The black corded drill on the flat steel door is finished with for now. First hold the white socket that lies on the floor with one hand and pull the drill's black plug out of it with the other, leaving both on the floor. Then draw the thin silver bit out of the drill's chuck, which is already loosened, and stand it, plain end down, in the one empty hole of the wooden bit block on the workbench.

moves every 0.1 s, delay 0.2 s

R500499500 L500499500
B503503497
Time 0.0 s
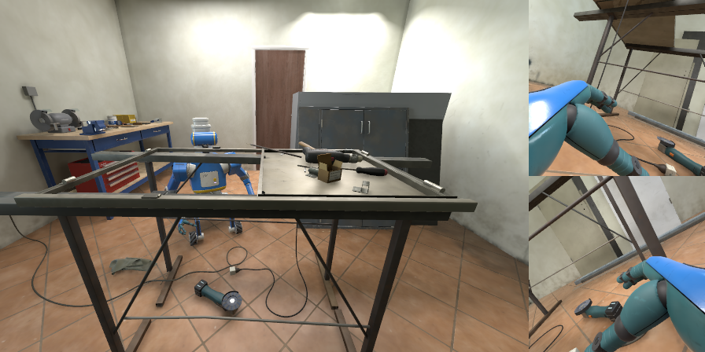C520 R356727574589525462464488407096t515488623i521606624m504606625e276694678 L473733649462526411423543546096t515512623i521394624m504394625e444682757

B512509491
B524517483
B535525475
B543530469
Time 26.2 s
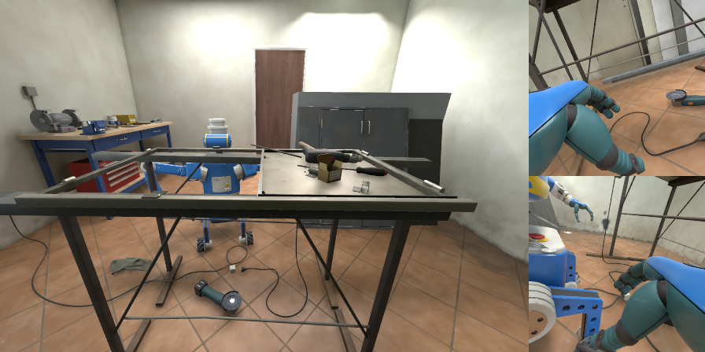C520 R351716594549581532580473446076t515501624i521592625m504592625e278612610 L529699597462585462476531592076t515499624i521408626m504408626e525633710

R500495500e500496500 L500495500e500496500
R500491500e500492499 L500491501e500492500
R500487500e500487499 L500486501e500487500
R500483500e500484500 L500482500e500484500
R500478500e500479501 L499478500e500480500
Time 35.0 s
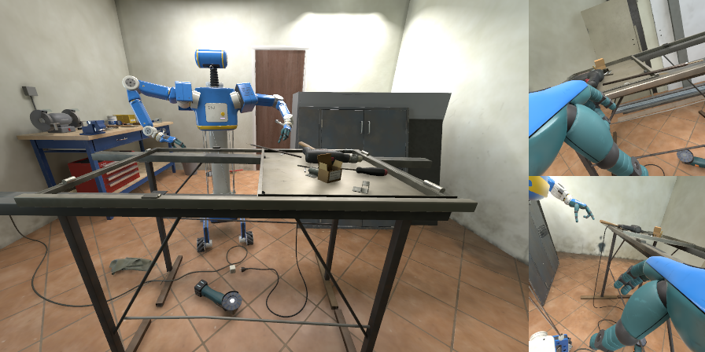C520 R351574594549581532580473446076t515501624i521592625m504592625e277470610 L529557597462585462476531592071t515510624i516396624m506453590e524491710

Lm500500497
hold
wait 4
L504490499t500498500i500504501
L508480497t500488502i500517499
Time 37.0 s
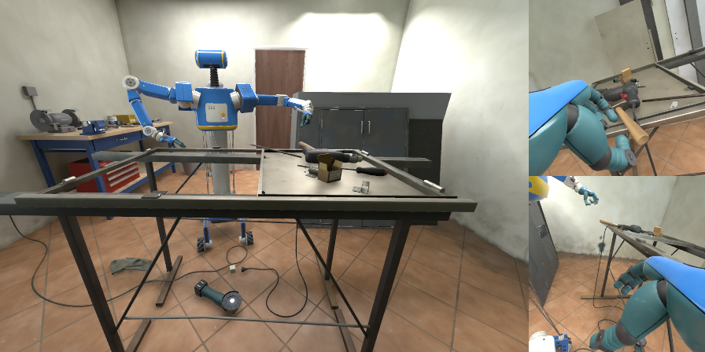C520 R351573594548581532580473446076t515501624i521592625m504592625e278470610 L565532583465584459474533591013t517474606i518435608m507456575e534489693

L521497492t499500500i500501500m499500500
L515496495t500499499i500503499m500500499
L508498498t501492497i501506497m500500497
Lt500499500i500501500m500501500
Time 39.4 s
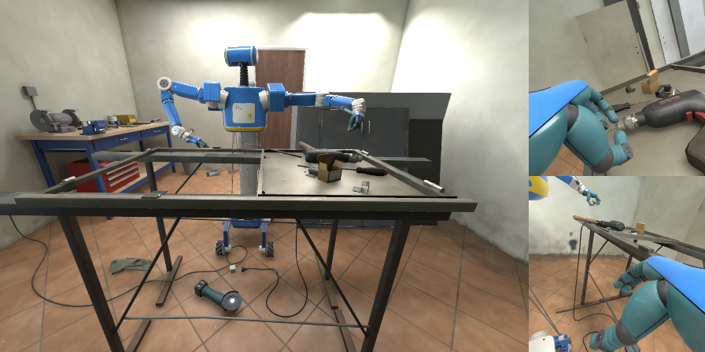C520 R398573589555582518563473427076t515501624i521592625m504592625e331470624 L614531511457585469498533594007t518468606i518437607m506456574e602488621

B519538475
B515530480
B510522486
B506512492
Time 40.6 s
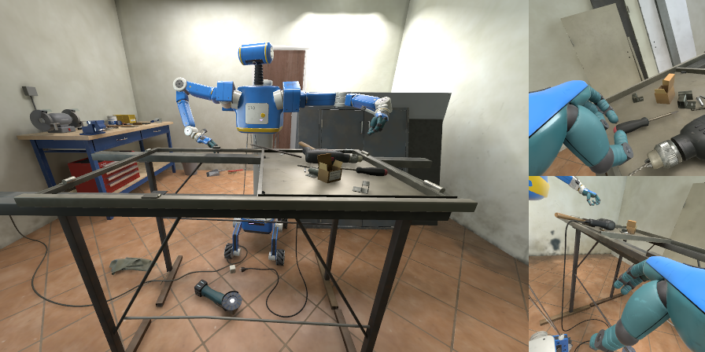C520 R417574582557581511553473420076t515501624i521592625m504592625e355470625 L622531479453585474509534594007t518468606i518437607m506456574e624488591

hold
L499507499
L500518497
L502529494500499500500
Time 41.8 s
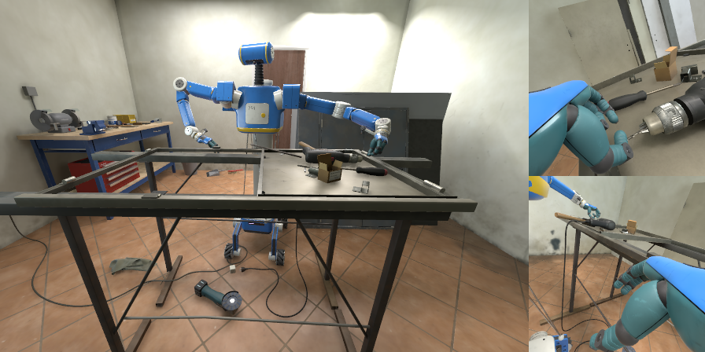C520 R417573582557582511553473420076t515501624i521592625m504592625e355470625 L623556473453584474508534594007t518468606i518437607m506456574e621506582

L495507499
L497503499
hold
hold
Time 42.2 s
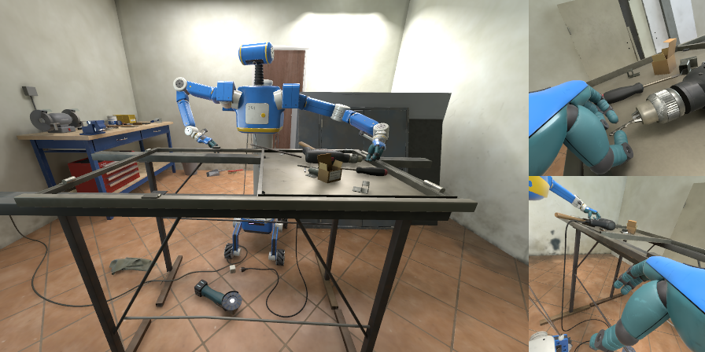C520 R417573582557581511553473420076t515501624i521592625m504592625e355470625 L621562472453584474508534594007t518468606i518437607m506456574e620510581

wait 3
L500498502
hold
L500498502
hold
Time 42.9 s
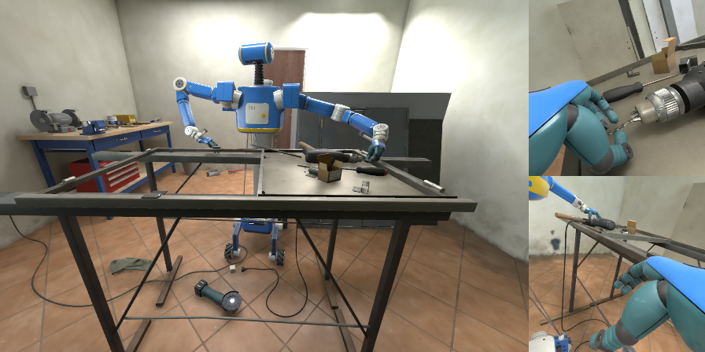C520 R417573582557581511553473420076t515501624i521592625m504592625e355470625 L621562472453584474508534594007t518468606i518437607m506456574e619510581

hold
Lt500495500i500504500
L500498501
L500497501i501505500
Li501505500
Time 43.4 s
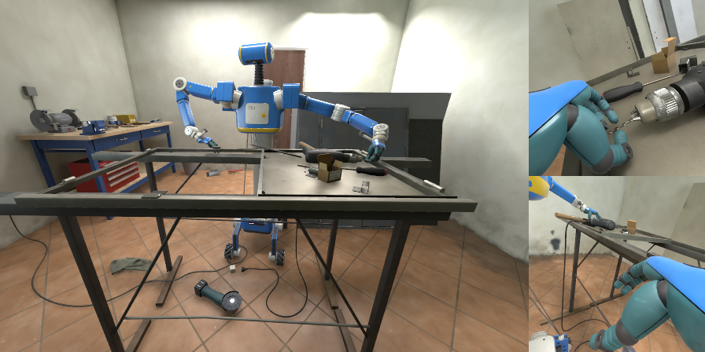C520 R417573582557581511553473420076t515501624i521592625m504592625e355470625 L621562473453584474508534594005t518467606i518438607m506456574e620510581

Li501505500
Lt500499500i500505500
Lt500504500i500505500
Lt500499499i500502499
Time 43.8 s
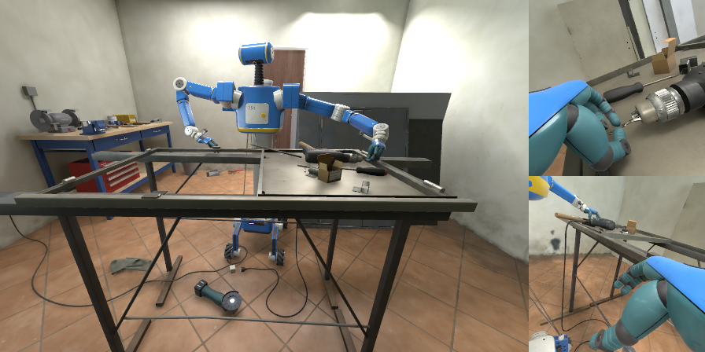C520 R417573582557581511553473420076t515501624i521592625m504592625e355470625 L621562473453584474508534594000t518463606i519444608m506456574e620509581

Lt501495497i501504497m500500497
Lt501490495i501507495
Lt501491495i502507495m500500497
Lt501491496i502508495m500500497
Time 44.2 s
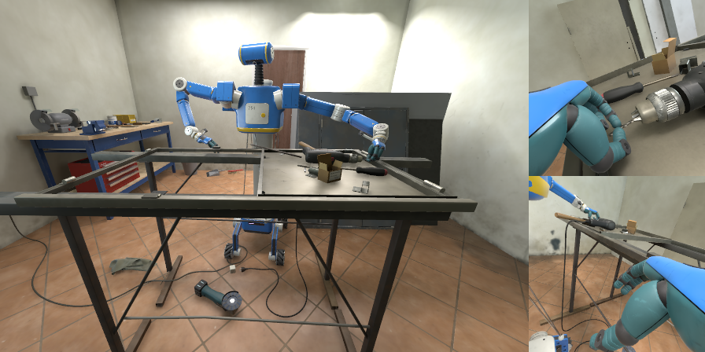C520 R417573582557581511553473420076t515501624i521592625m504592625e355470625 L621562473453584474508534594000t518463605i519448607m506456573e620509581

Lt500493497i501507496m500500497
Lt500496499i499505498m500500497
Lt501498499i501503498m500500497
Li501503498m500500497
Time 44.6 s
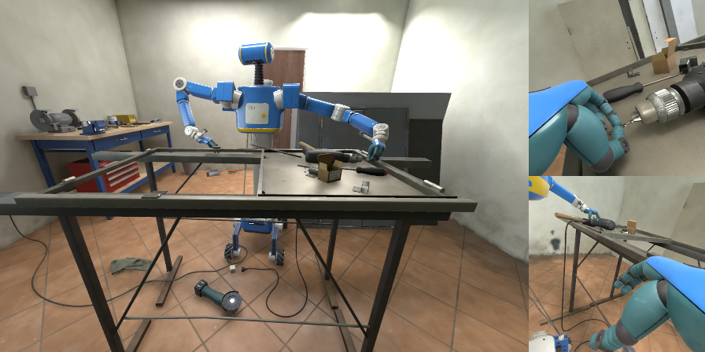C520 R417573582557581511553473420076t515501624i521592625m504592625e355470625 L621562473453584474507534594000t517461605i519448607m506456569e620509581

Lm500500497
Lt500496499i500504498m500500497
hold
hold
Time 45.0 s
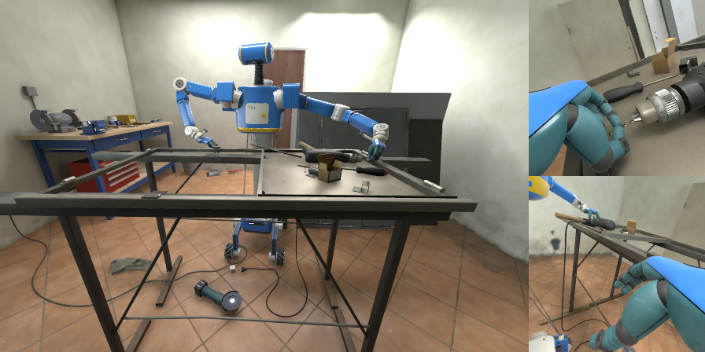C520 R417573582557581511553473420076t515501624i521592625m504592625e355470625 L621562473453584474507534594000t518462605i520448607m507456565e620509581

L500499501500500499500m500499499
L500497501499500496500
L501495501498500493500
L501492501498500489500
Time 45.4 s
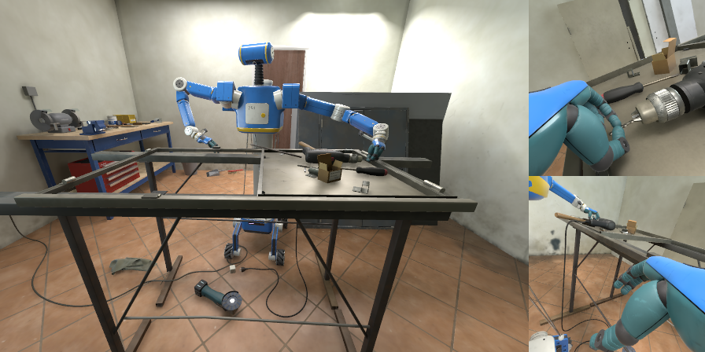C520 R417573582557581511553473420076t515501624i521592625m504592625e355470625 L621562473454585474508533594000t518461606i519448607m507456563e620509581

L501491502498500486500
L502490502497500485500
L504492501497500487500
L508493500498500489500e502492501
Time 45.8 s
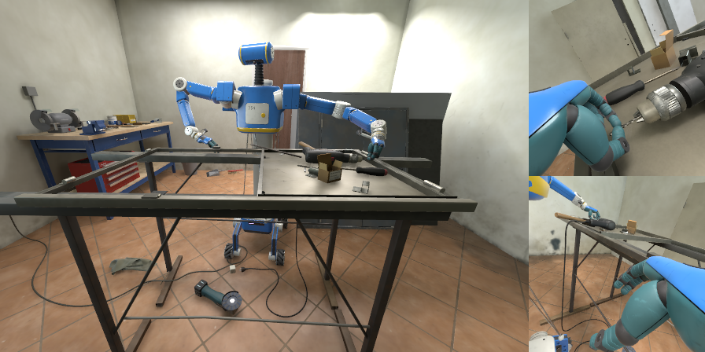C520 R417573582557581511554473420076t515501624i521592625m504592625e355470625 L622560472467590471513534593000t518461606i519448607m507455563e621504584

L513493499499500491500t501498499i501504498m500500502e500496501
L517492498499500494500e500499496
L518491498499500496500
L515482499499500496500
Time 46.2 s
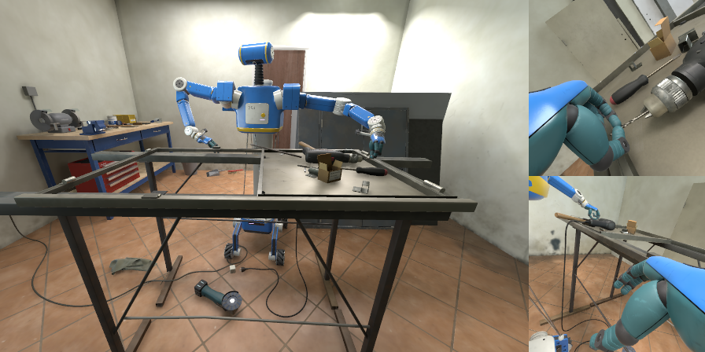C520 R417573582557581511553473420076t515501624i521592625m504592625e355470625 L627558472483593469519534592000t518461606i519448608m507455563e622500585

L509471499499500494500
L503462501498501493500
L499457501497503492500
L492464502494507492500
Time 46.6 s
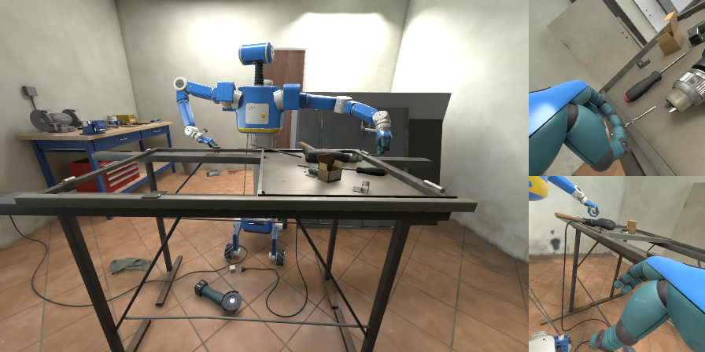C520 R417573582557582511553473420076t515501624i521592625m504592625e355470625 L633551471489594467521534592000t518462606i520448608m507455565e623495584

L486473502491510492500t500496498
L484483503489512492500t500495498i500505497m500500499
L484487502488513493500
L484490502488514493500i501505497
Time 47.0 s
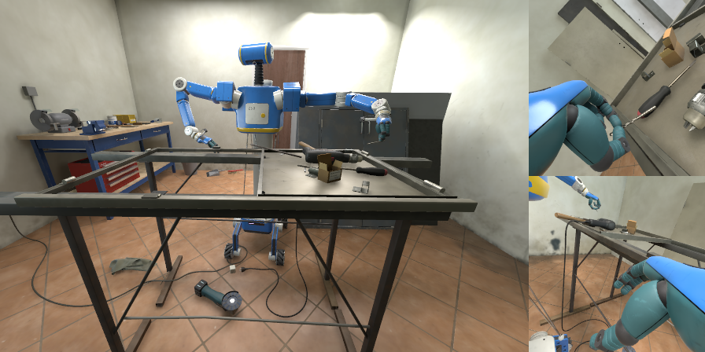C520 R417573582557581511553473420076t515501624i521592625m504592625e355470625 L631537471497592460533539586000t518462606i520448608m507455565e623487588

L484489502488514493500m500500499
L483489502489513493500
L482490502489513494500
L482490502489514494500
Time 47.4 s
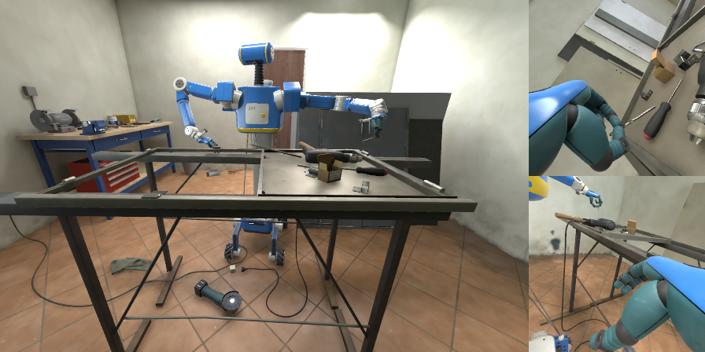C520 R417573582557581511553473420076t515501624i521592625m504592625e355470625 L624532471497584445554547570000t518462606i519448608m507455564e623497592

L483490502488514493500
L484490502489513493500e495522497
L484490502489513493500e495520495
L484490502489513493500
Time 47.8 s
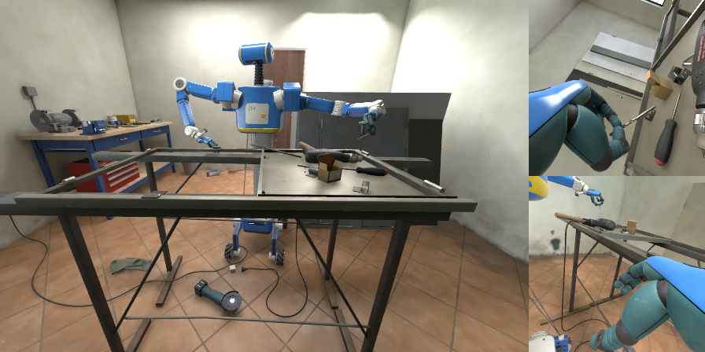C520 R417573582557581511553473420076t515501624i521592625m504592625e355470625 L617528471493574433571551549000t518462606i519448608m507455563e622505592

L483489502489514493500
L483489502489514494500
L484490501489513494500
L484491501489513493500
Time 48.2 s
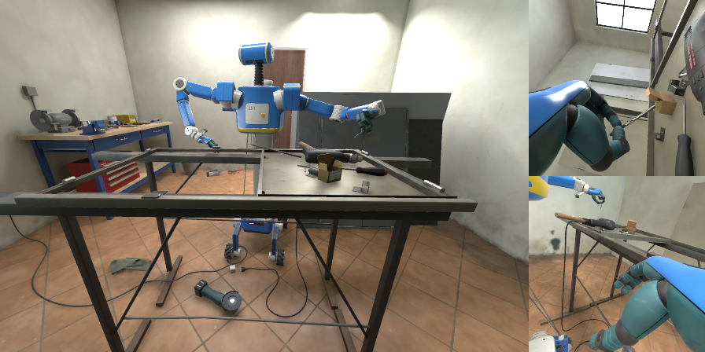C520 R417573582557581511553473420076t515501624i521592625m504592625e355470625 L609523471487563424583549526000t518462606i519448608m507455563e620512590

L484490502488514493500
L484490502488514493500
L484490501489513493500
L484490501489513493500
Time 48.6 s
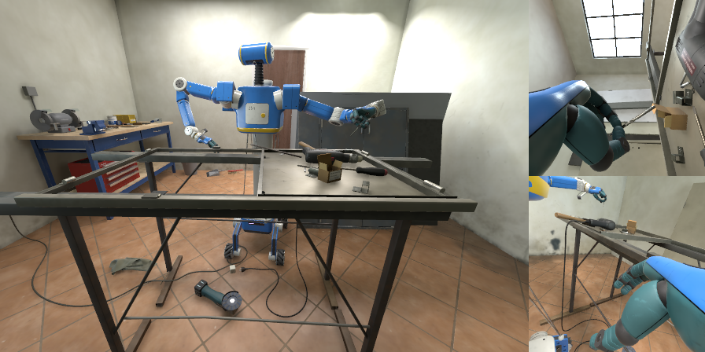C520 R417573582557581511553473420076t515501624i521592625m504592625e355470625 L602520470477552418591542501000t518462606i519448608m507455563e618516585

L484489501489514493500
L485490501489514493500
L485489501489513493500
L484490501489513493500
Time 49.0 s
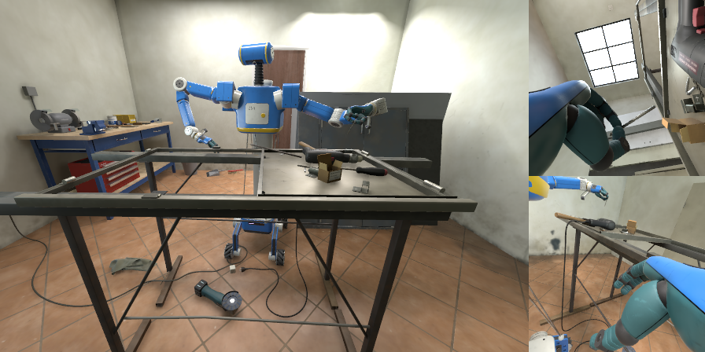C520 R417573582557581511553473420076t515501624i521592625m504592625e355470625 L595515470465541416592531476000t518462606i519448608m507455563e617518579

L484490500489513493500
L485490500489513493500
L485490500490513494500
L486490500491512494500
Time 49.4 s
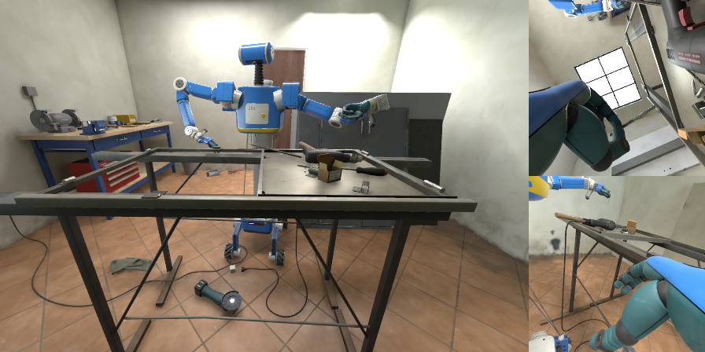C520 R417573582557581511553473420076t515501624i521592625m504592625e355470625 L588511470452531418588515455000t518462606i519448608m507455563e615517572

L488492500492510495500
L491493501493507496500
L493494501494506497500
L496496501
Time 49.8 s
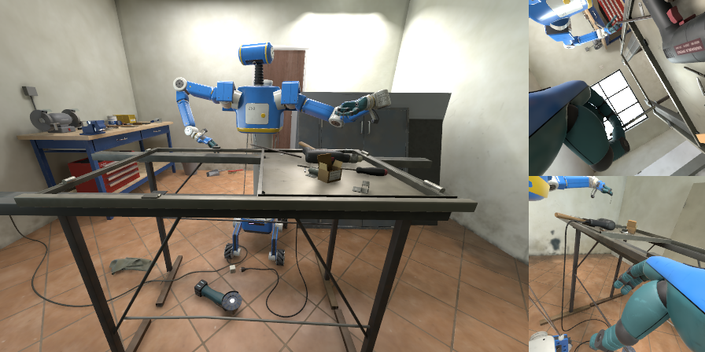C520 R417573582557581511553473420076t515501624i521592625m504592625e355470625 L582508470441525423579501439000t518462606i519448608m507455563e613515566

L498497501499501499500
hold
hold
hold
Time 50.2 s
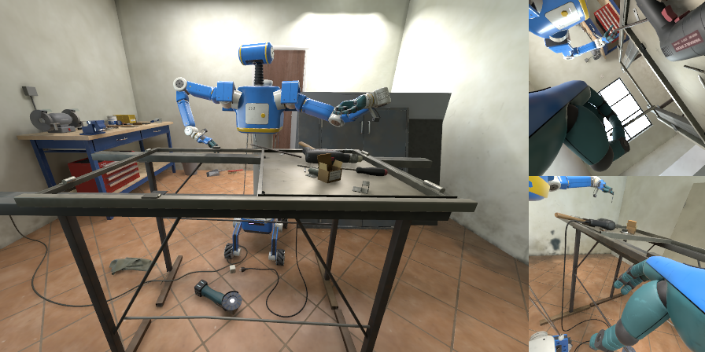C520 R417573582557581511553473420076t515501624i521592625m504592625e355470625 L580506470437523426576495435000t518462606i519448608m507455563e612514563

B499497495
B497491486
L498498502 B495484476
B493478467
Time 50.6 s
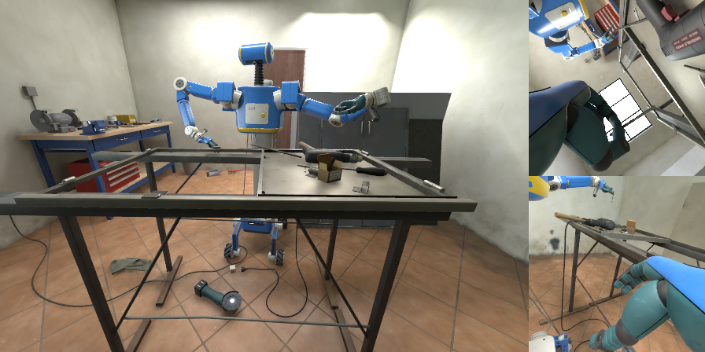C520 R416573583557582510553474419076t515501624i521592625m504592625e355470626 L578507469436523426575495434000t518462606i519448608m507455563e611514563

B490472458
B488466448
B486461441
B484458435
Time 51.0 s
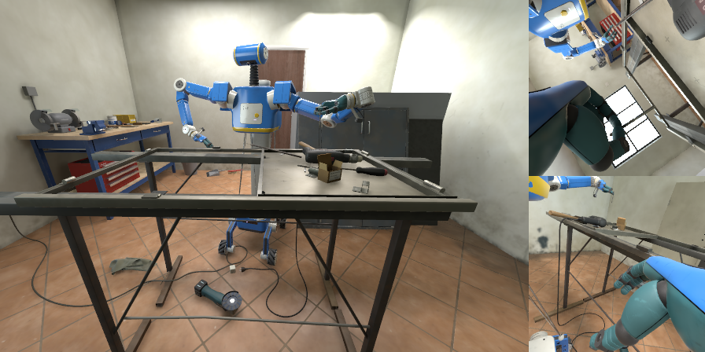C520 R402573597558582504543474414076t515501624i521592625m504592625e348470644 L551507465429523434567495426000t518462606i519448608m507455563e597514557

B482455430
B481451424
B480449421
B480448420
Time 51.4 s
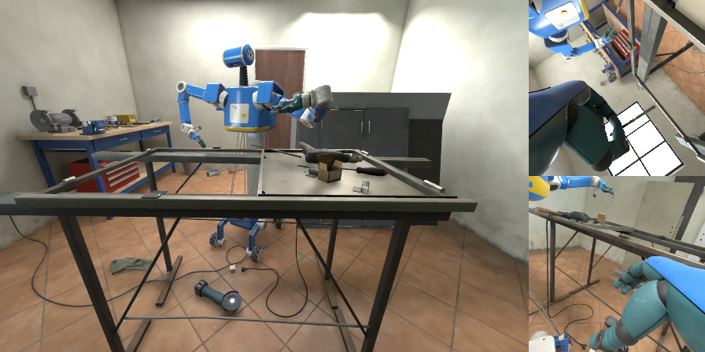C520 R381573626557581492525473407076t515501624i521592625m504592625e337470681 L500507468417523449551495414000t518462606i519448608m507455563e565514548

B480449420
B480448419
B480450421
B481451424
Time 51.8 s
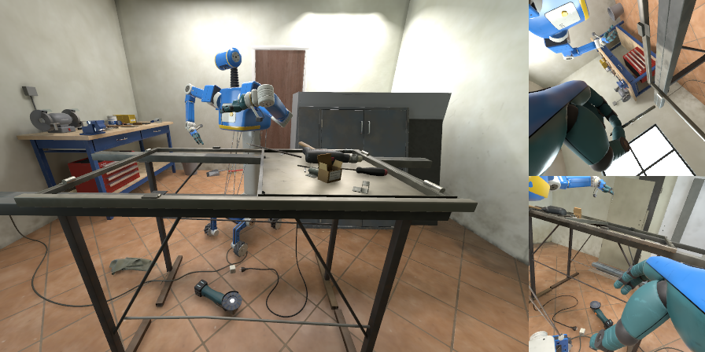C520 R364574666554581479502473404076t515501624i521592625m504592625e335470729 L441506483407523471529495404000t518462606i519448608m507455563e525514545

B482454428
B484457434
B486462441
B488467449
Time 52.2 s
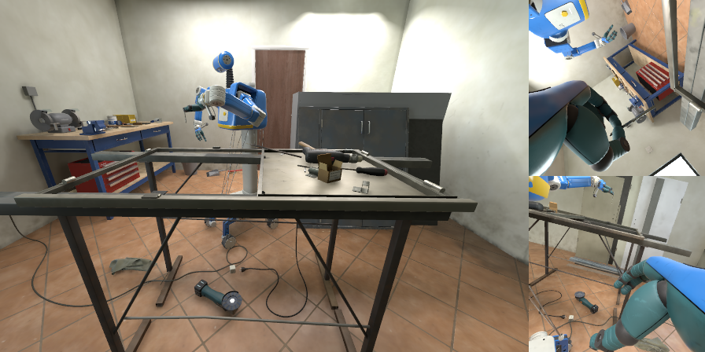C520 R358574705548581467481473406076t515501624i521592625m504592625e344470774 L393506510403523492507495400000t518462606i519448608m507455563e487514552

B490473457
B493479467
B495484476
B497491486
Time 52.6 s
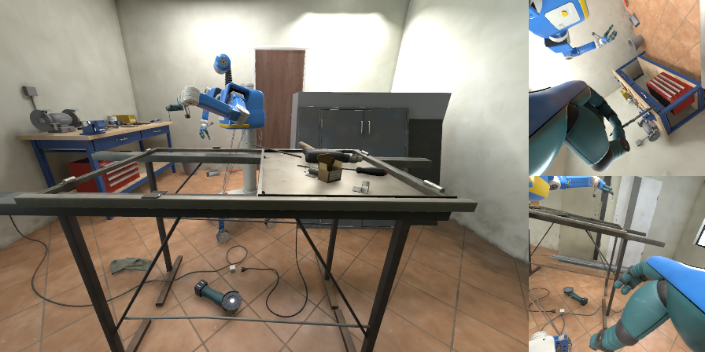C520 R358574731543581460467473410076t515501624i521592625m504592625e356470803 L365506533403523506493495400000t518462606i519448608m507455563e462514561

B500496494
B505495492
B511488483
B518480471
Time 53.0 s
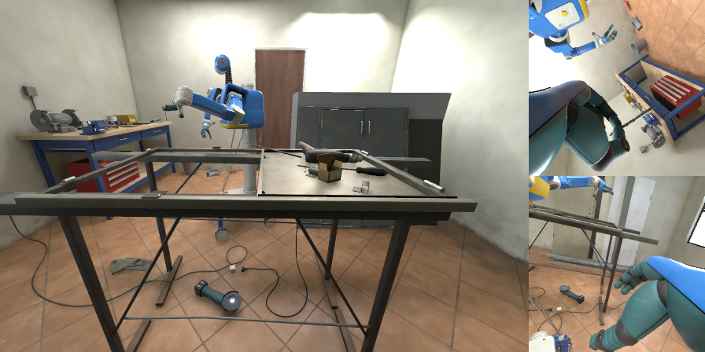C520 R359573737541581459464473411076t515501624i521592625m504592625e360470811 L358506539403523510489495401000t518462606i519448608m507455563e454514565

B524473461
Li501506496 B529467451
B534461443
Li501505497 B537456436
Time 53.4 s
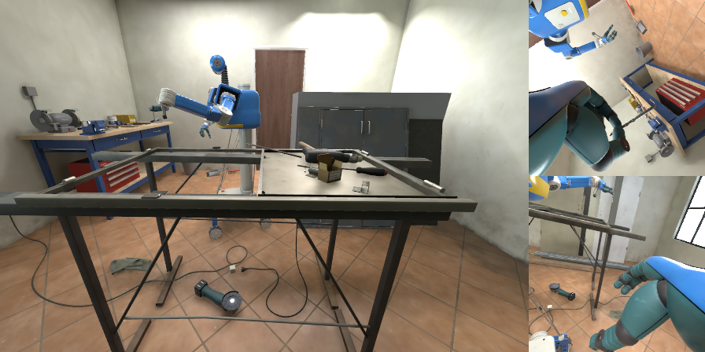C520 R352573748536582456455474415076t515501624i521592625m504592625e360470821 L331507551404522519479495402000t518462606i519448608m507455563e433514568

B541452429
B542449425
B543448424
B544447423
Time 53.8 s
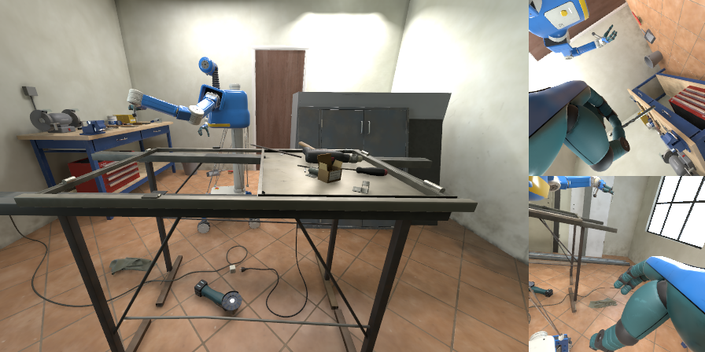C520 R340573776527582449439473425076t515501624i521592625m504592625e362470845 L281507587410523538460495408000t518462606i519448608m507455563e386514582

B543448424
B542449426
B541451429
B537457436
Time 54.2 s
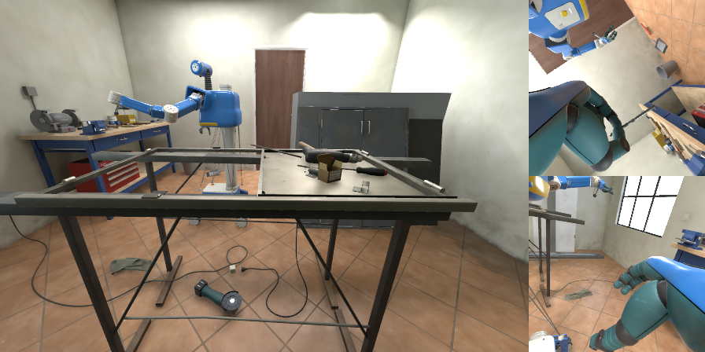C520 R334574810515581444424473441076t515501624i521592625m504592625e371470871 L233507640422523558440495420000t518462606i519448608m507455563e335514610

B532462443
B528467450
B523474460
B517481471
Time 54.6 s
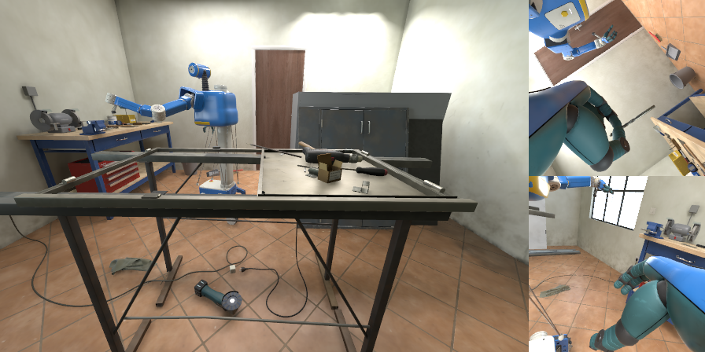C520 R335574839504581442414473457076t515501624i521592625m504592625e384470892 L204506691434523571426495433000t518462606i519448608m507455563e297514643

B511488482
B505495492
B504500497
B508502496
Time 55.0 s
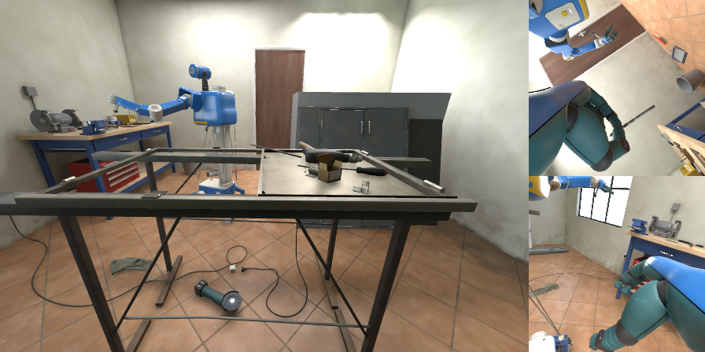C520 R337574850499581442411473463076t515501624i521592625m504592625e391469901 L195506713439523576421495439000t518462606i519448608m507455563e281514661

B514502493
B521503489
B527504486
B533505483
